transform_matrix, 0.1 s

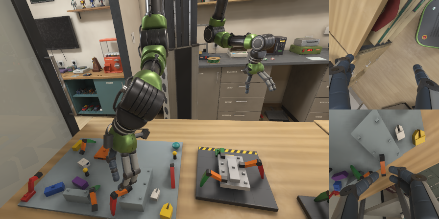R 522 -564 952, 22 -27 -94, 91 40 10, 21, tips 0 -20 145, 12 18 147, -12 18 147. L 331 220 948, 42 0 -91, -91 0 -42, 126, tips 0 75 145, 12 -74 147, -12 -74 147. Base. Camera 841 -559 1312, -80 35 -48, 44 89 -8
right matrix: -0.349 0.911 0.220 0.522 0.874 0.401 -0.274 -0.564 -0.338 0.096 -0.936 0.952; gripper: 0.021; thumb: 0.000 -0.020 0.145; index: 0.012 0.018 0.147; middle: -0.012 0.018 0.147
left matrix: 0.002 -0.908 0.418 0.331 -1.000 -0.002 0.001 0.220 0.000 -0.418 -0.908 0.948; gripper: 0.126; thumb: 0.000 0.075 0.145; index: 0.012 -0.074 0.147; middle: -0.012 -0.074 0.147
base: 0.000 0.000 0.000

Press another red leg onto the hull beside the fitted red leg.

right matrix: -0.348 0.911 0.221 0.522 0.874 0.401 -0.275 -0.564 -0.339 0.097 -0.936 0.952; gripper: 0.022; middle: -0.012 0.019 0.147
left matrix: 0.002 -0.908 0.418 0.330 -1.000 -0.002 0.000 0.220 0.001 -0.418 -0.908 0.948
